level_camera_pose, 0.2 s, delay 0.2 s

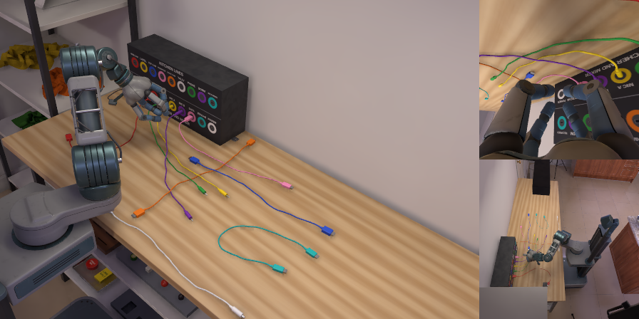R -223 893 1387, 65 75 6, 47 -47 75, 29, tips 0 -24 157, 23 0 157, 0 24 157, -23 0 157. Base. Camera 1026, 3 62 79, 100 -5 0
R444723597565575506547453575029t500500500i500500500m500500500r500500500 B500500500

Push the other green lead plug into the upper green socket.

R455724580560579487569456557030t500499500i502500501m500502501r499500501
